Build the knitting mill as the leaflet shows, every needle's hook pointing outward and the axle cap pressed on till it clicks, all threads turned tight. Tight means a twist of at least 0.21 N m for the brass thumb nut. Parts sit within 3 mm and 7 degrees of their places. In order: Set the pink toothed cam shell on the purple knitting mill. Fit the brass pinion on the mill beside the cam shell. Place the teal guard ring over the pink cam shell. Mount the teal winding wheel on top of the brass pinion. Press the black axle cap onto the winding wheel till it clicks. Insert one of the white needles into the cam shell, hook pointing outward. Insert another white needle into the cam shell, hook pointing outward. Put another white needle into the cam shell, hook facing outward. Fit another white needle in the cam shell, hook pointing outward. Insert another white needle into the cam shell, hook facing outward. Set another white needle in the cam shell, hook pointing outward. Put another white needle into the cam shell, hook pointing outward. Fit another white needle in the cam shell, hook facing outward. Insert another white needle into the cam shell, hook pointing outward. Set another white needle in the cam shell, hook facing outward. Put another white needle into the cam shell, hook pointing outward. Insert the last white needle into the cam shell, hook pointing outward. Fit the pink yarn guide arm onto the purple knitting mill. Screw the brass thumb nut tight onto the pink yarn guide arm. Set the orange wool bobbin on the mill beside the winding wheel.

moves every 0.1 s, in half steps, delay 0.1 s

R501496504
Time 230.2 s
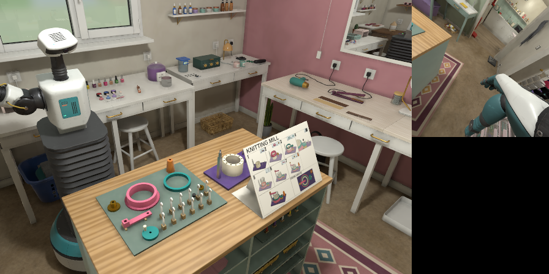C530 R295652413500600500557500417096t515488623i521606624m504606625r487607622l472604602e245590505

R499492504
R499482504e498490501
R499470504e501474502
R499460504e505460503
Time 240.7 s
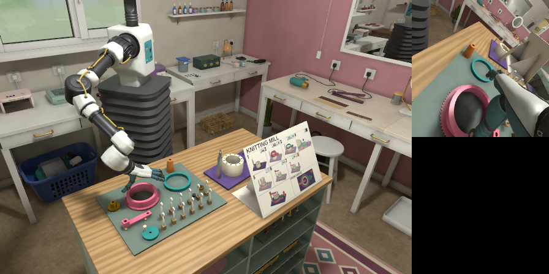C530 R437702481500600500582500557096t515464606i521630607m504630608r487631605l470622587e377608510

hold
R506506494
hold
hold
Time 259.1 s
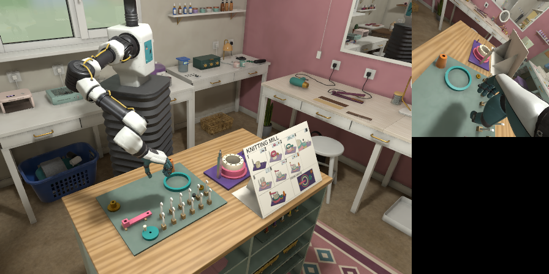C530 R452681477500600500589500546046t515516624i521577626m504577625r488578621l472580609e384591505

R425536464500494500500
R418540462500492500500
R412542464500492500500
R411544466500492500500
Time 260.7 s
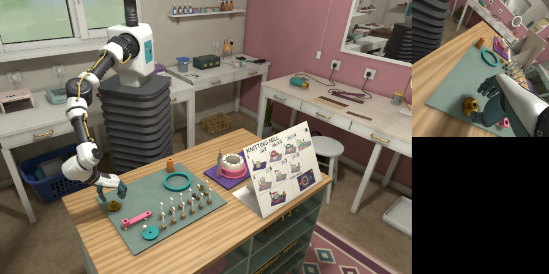C530 R408702466500600500583500556046t515516624i521577626m504577625r488578621l472580609e377610510

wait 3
R501524489499500498500
R500542487
R503544489
R503534491
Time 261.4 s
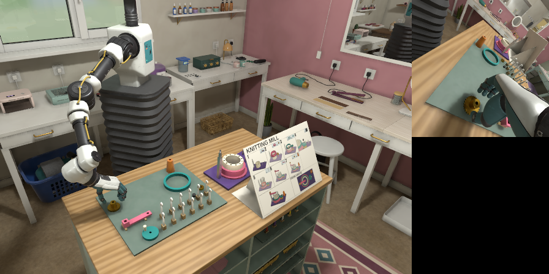C530 R408705465501600500583499556046t515516624i521577626m504577625r488578621l472580609e379616512

R503522491
R501512491
hold
hold
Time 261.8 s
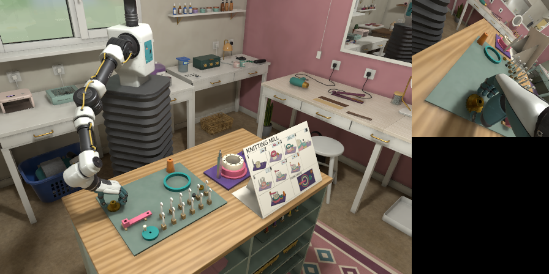C530 R408709465501600500583500556046t515516624i521577626m504577625r488578621l472580609e383620513

Rt500505500i500495500m500495500r500495500l500495500
hold
Rt500505500i500494500m500495500r500495500l500495500
Rt500504500i500494500m500495500r500495500l500495500
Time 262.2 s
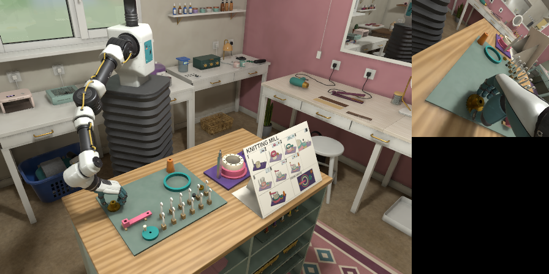C530 R408709465501600500583500556036t515521625i521572626m504572625r488574621l472575609e383620513

Rt500504500i500494500m500495500r500495500l500495500
Rt500504500i500494500m500495500r500495500l500495500
Rt500505500i500494500m500495500r500495500l500495500
Rt500505500i500494500m500495500r500495500l500495500
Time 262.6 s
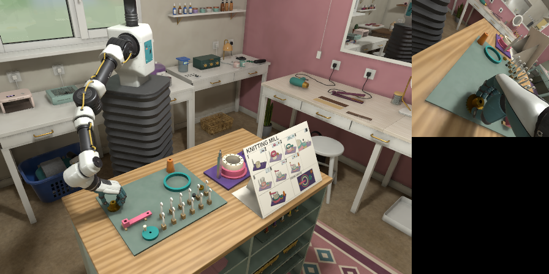C530 R408709465501600500583500556025t515526625i521565626m504566625r488567621l472568609e383620513

Rt500505500i500494500m500495500r500495500l500495500
Rt499505500i500498500m500495500r500495500l500494500
Rt499500500m500497500r500495500l501494500
Rt500506498i500495498m500499499r500493500l501494500
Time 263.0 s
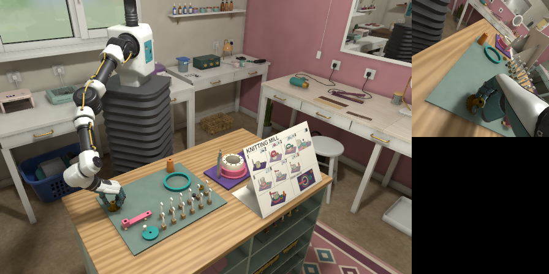C530 R408709465501600500583500556018t515528625i521562626m504562626r488561622l472561609e383620513

Rt501511496i499492497m500498498
Rt501512497
Rm500496498
Ri500493498
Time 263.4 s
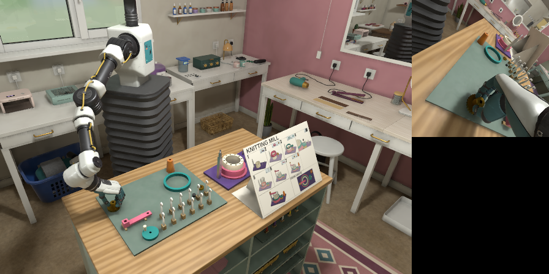C530 R408710465501600500583500556016t515530624i521560625m504562625r488555621l473557609e383620513

Rt501511497
hold
Rt501512497
Ri499493498
hold
R503506489
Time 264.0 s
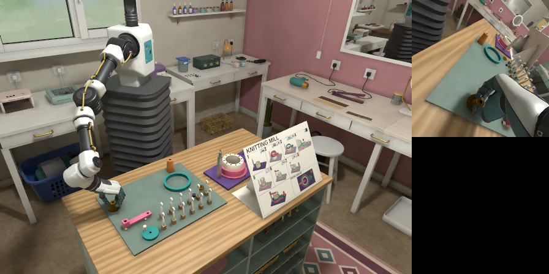C530 R408710465501600500583500556015t515531624i521560625m503562625r488555621l473557609e383620513

R502506487
hold
hold
R506486487
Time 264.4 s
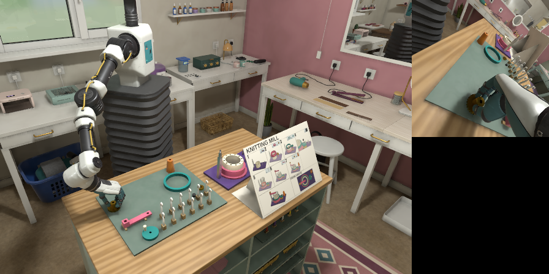C530 R408710465501600500583500556015t515531624i521560625m503562625r488555621l473557609e384621513

R519466487500502500500
R551458489500504500500t501512496i499492497
R584464493502508499500t501514495i499491497m501495498
R601468494502510499500
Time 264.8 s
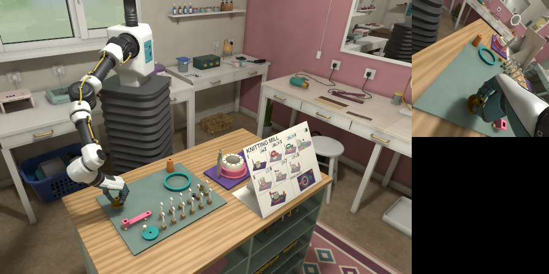C530 R415702464500600500584500554015t515531624i521560625m503562625r488555621l473557609e380614511

R606472494500510500500
R606474496500510500500t501514496
R605474499500510500500
R604476503499510498500
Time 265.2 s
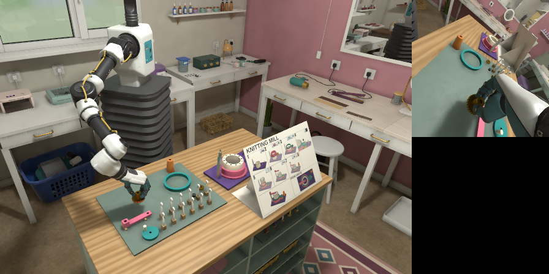C530 R440694465500600500588500547015t515531624i521560625m504563625r488555621l473557609e384614510

R606476507499510498500
R605478511500510500500
R604478516500510500500
R606478520499512498500
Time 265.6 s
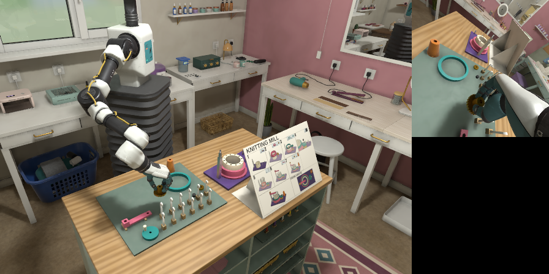C530 R460690469500600500591500541015t515531624i521560625m504563625r488555621l473557609e389620511

R602478523499512498500
R601478530499512498500
R600478534498512501500
R597480537498510501500
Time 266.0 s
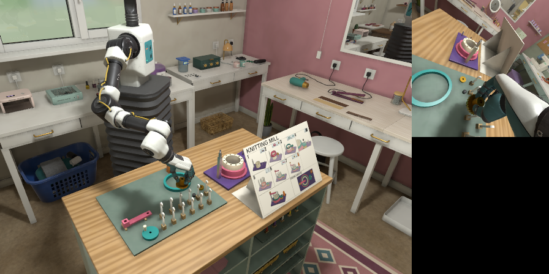C530 R482684476500600500595500533015t515531624i521560625m504563625r488555621l473557609e400629515

R596482542499510498500
R595484546499512498500
R593484551500512500500
R588484555500512500500
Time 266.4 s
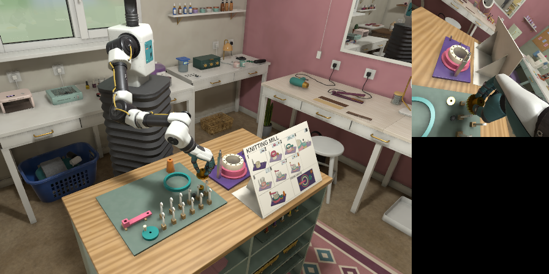C530 R504680488500600500597500524015t515531624i521560625m504563625r488555621l473557609e419639525

R587486559500512500500
R583488565500512500500
R582490568500510500500
R578492571500510500500
